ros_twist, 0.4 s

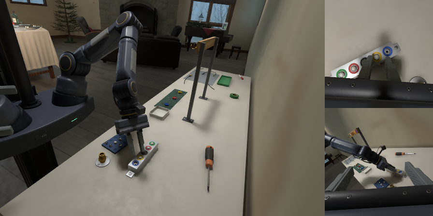R 362 -218 279, 57 82 -7, 75 -55 -36, 110. L 550 23 56, 44 -27 -86, -52 -85 0, 26. Camera 797 -365 493, -34 80 -49, 89 44 9

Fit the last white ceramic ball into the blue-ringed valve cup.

right_twist: {linear: {x: -0.001, y: 0.000, z: 0.000}, angular: {x: 0.00, y: 0.00, z: 0.00}}
right_gripper: {position: 0.110}
left_twist: {linear: {x: -0.207, y: 0.046, z: 0.012}, angular: {x: -0.06, y: -0.06, z: -0.61}}
left_gripper: {position: 0.026}
